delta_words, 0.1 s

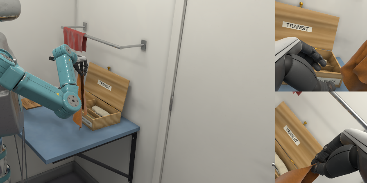R -252 495 1496, 19 93 33, 45 -38 81, 0, tips 15 40 125, 22 49 125, 4 47 126. L -377 702 1579, 74 52 -42, -57 16 -81, 37, tips 15 -21 124, 21 -72 125, 4 -72 125. Base. Camera 1675, 3 36 93, 100 -9 0

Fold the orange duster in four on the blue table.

R left 1 away 1 ccw 5 tipleft 1t501519493i497488495m500494497 L left 1 up 1 near 4 tipnear 1 ccw 2 close 1t500500500i500500500m500500499 B500500500
